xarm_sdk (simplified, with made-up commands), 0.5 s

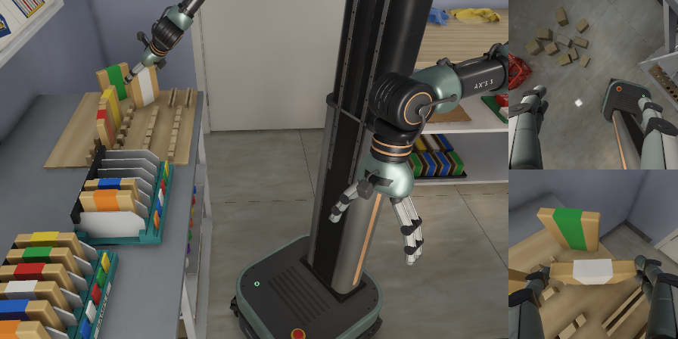R 234 -679 124, 24 -62 -74, -93 -37 0, 118, tips 0 -68 145, 12 67 147, -12 67 147. L 203 308 222, 16 16 -97, 21 -97 -12, 126, tips 0 75 145, 12 -74 147, -12 -74 147. Base. Camera 621 559 741, -43 -63 -65, -82 57 0
right.set_servo_cartesian([234.2, -679.1, 124.0, 179.7, -41.9, -68.3])
right.set_gripper_position(793)
right.move_thumb(0.0, -67.6, 145.5)
right.move_index(11.5, 67.3, 147.1)
right.move_middle(-11.5, 66.8, 146.7)
left.set_servo_cartesian([203.1, 307.5, 221.9, -172.8, -10.7, 11.0])
left.set_gripper_position(850)
left.move_thumb(0.0, 75.1, 145.4)
left.move_index(11.5, -74.1, 146.5)
left.move_middle(-11.5, -74.1, 146.5)
base.move(0.0, 0.0, 0.0)

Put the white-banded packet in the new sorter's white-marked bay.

right.set_servo_cartesian([234.2, -679.1, 124.2, 179.7, -41.9, -68.3])
right.set_gripper_position(682)
right.move_thumb(0.0, -57.8, 147.8)
right.move_index(11.5, 58.8, 148.1)
right.move_middle(-11.5, 56.2, 148.1)
left.set_servo_cartesian([203.2, 307.6, 221.9, -172.9, -10.7, 11.0])
